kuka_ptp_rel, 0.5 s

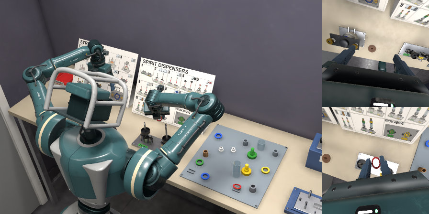R joints 121 21 -113 113 -96 56 68, 456 6 1055, 44 23 -87, 47 -88 1, 26. L joints 122 57 -108 92 -73 99 -147, 467 333 1121, 0 0 -100, 0 -100 0, 110. Torso joints 410. Base. Camera -631 -781 2175, 64 45 -62, 53 -85 -7

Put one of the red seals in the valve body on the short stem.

R: PTP_REL {A1 1.29, A2 -12.02, A3 2.63, A4 2.06, A5 -2.04, A6 4.43, A7 20.13}
R: GRIP(25.0)
L: PTP_REL {A1 0.02, A2 -0.06, A3 0.01, A4 -0.03, A5 0.02, A6 0.03, A7 0.03}
